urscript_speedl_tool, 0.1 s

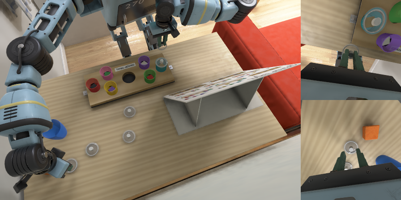R -321 675 44, -1 100 0, -90 -1 43, 33. L 51 647 595, 0 100 1, -94 1 -33, 15. Base. Camera 732, -1 91 41, 100 1 0

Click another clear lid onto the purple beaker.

speedl(in_tool([0.000, 0.000, 0.000, 0.00, 0.00, 0.00]), a=5) # right
rq_move(179) # right
speedl(in_tool([0.097, 0.217, -0.047, 0.00, 0.00, 0.00]), a=5) # left
rq_move(255) # left
set_base([0.000, 0.000, 0.00])
